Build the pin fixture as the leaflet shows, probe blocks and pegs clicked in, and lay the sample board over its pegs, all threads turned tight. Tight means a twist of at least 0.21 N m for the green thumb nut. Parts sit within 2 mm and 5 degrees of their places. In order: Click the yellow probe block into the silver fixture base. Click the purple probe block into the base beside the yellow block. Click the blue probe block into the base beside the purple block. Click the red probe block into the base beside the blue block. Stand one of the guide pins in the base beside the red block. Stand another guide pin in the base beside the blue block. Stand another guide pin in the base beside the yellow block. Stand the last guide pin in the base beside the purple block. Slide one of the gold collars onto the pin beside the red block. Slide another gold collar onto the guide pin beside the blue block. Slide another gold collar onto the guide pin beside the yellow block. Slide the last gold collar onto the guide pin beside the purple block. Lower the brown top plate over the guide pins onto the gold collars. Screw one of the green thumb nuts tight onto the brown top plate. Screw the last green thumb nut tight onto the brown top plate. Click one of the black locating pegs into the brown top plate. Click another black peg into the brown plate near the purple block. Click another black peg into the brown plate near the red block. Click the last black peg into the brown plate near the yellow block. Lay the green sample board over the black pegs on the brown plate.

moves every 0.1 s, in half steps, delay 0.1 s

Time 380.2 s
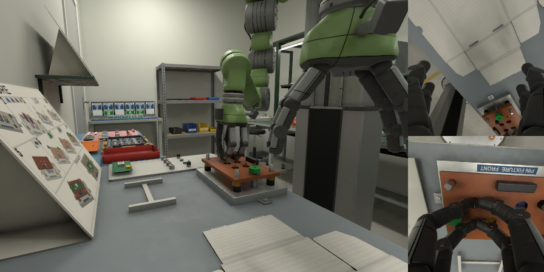C509 R519540409494600496547500412007t518487645i518510645m482505645r482496645e553500478 L543514319500600500402500518126t518574647i518426647m482426647r482574647e584476379

hold
R502496502
hold
hold
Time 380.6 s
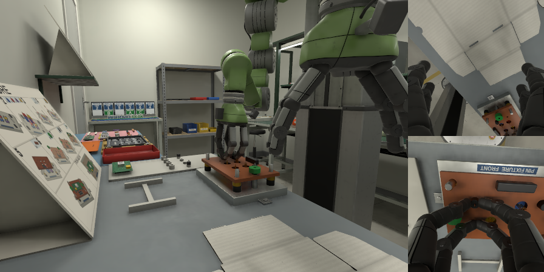C509 R519540409493600496547500412007t518487645i518510646m482505645r482496645e554500479 L543514319500600500402500518126t518574647i518426647m482426647r482574647e584476379

R502498502t500518492i500472485m500475485r500525485
Rt500506498i500490496m500491496r500509496
Rt500499500i500501500m500501500r500499500
Ri500501500m500501500r500499500
Rt500499500i500501500m500501500r500499500
Rt500499499i500501499m500501499r500499499
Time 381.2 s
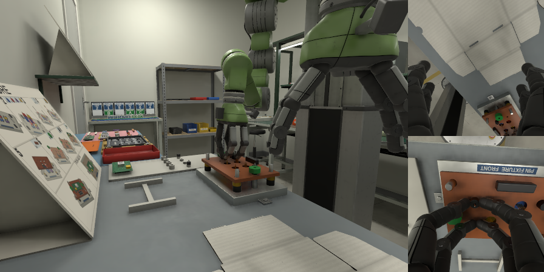C509 R519540409493600496547500412012t518485646i518513647m482508646r482493646e554500479 L543514319500600500402500518126t518574647i518426647m482426647r482574647e584476379

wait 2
R502498502
R502496502t500501500
R502494502t500502500
R500494502t500503500
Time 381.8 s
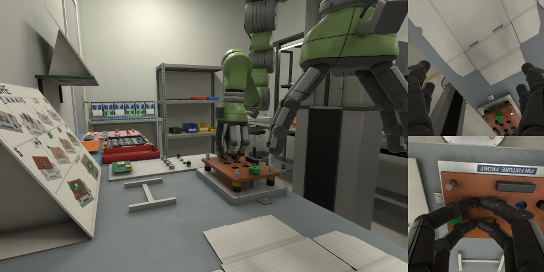C509 R519540409493600496547500412013t518484645i518513646m482508645r482493645e554500479 L543514319500600500402500518126t518574647i518426647m482426647r482574647e584476379

hold
Rt500502500
Rt500502500
Rt500498501i500499501m500501502r500499502
Rt500497501i500497501m500498502r500502502
hold
Ri500500501m500495500r500504500
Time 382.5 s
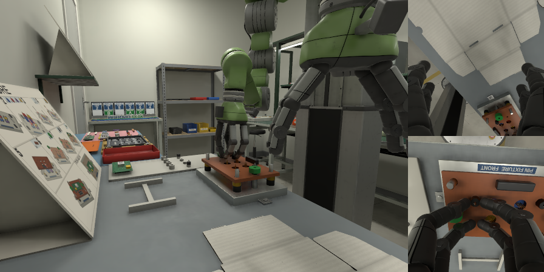C509 R519539409493600496547500412012t518485646i518513647m482509647r482492647e553500479 L543514319500600500402500518126t518574647i518426647m482426647r482574647e584476379

R502500502t500505498i500493497m500493496r500507496
Rt500511496i500486493m500487492r500514492
Rt500514494i500481490m500482489r500519489
Rt500512495
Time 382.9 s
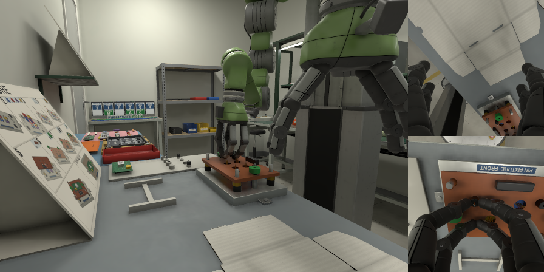C509 R519539409493600496547500412007t518487645i518510646m482506645r482495646e554500479 L543514319500600500402500518126t518574647i518426647m482426647r482574647e584476379

hold
R502504502t500508497i500487495m500487494r500513494
R502508502t500503499i500494498m500493497r500506497
R502510502
R502510502t500505498i500492497r500508496
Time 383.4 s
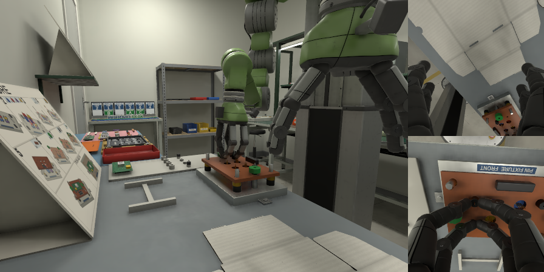C509 R519539409493600496547500412008t518486646i518510646m482506646r482495646e554500479 L543514319500600500402500518126t518574647i518426647m482426647r482574647e584476379

R502508502t500507498i500491497m500491496r500510496
Rt500508498i500490496m500489495r500511495
Rt500508497i500489495m500488494r500512494
Rt500509497i500487495m500487494r500513494
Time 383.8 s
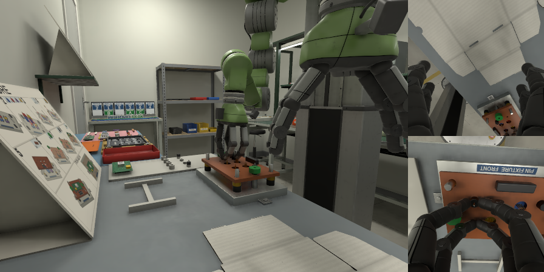C509 R519540409493600496547500412008t518486645i518510645m482506646r482495646e554500479 L543514319500600500402500518126t518574647i518426647m482426647r482574647e584476379

Rt500507497i500490496m500490495r500511495
Rt500502499i500497499m500496499r500504499
R502502502500502500500t500499500i500501500m500501500r500499500
Rt500499500i500501500m500501500r500499500
R501502504500500500500t500498500i500502500m500502499r500498499
Rt500498500i500502500
R502500502
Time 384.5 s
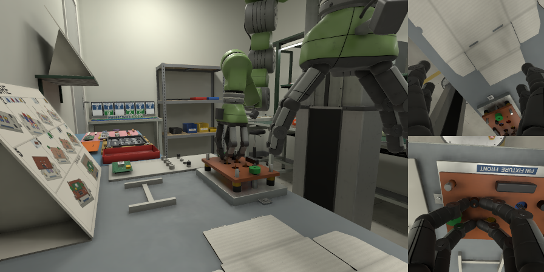C509 R519540409493600496546500411012t518484645i518512645m482508646r482493646e553500479 L543514319500600500402500518126t518574647i518426647m482426647r482574647e584476379

Rm500501500r500499500
R502496502t500498501i500502501
R499480504
R495464505m500503501r500497501
R474460517t500501500m500506501r500493501
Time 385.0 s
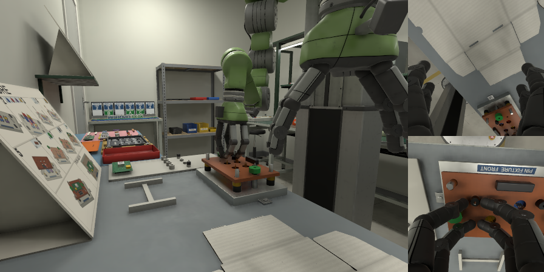C509 R519538409493600496547500411016t518482646i518514646m482509645r482492645e553500479 L543514319500600500402500518126t518574647i518426647m482426647r482574647e584476379

R448470531500502500500t500502500i500501500m500506501
R424492544500504500500
R410510552502508500500
R403522556502508500500i500501500m500501500r500499500
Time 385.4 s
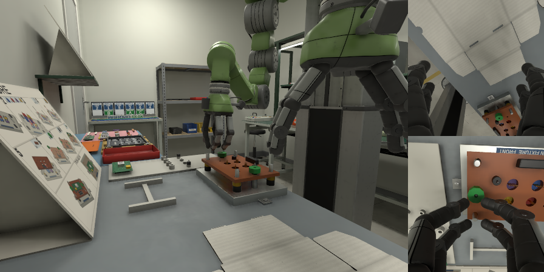C509 R504534417494600496544500410015t518484646i518515646m482515646r482485646e551498478 L543514319500600500402500518126t518574647i518426647m482426647r482574647e584476379

R406526555500508500500r500499500
R415530551500506502500
R429532541502506502500
R453532528
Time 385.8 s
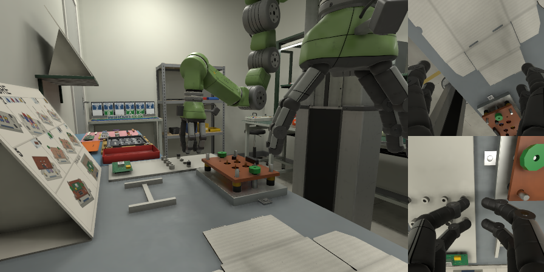C509 R486540427494600497540500408016t518484646i518516646m482516646r482484646e546499478 L543514319500600500402500518126t518574647i518426647m482426647r482574647e584476379

R474530517
R490520508
hold
hold
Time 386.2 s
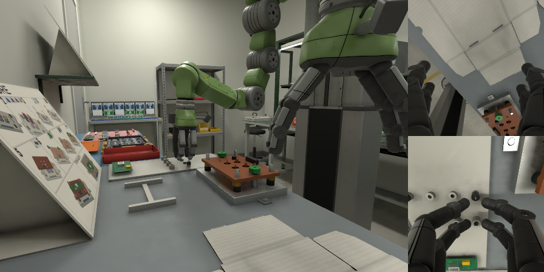C509 R483545429494600498539500408016t518484646i518516646m482516646r482484646e545500478 L543514319500600500402500518126t518574647i518426647m482426647r482574647e584476379

hold
hold
R502510502t500497500i500504500m500504500r500496500
R502520502
R502524502r500497500
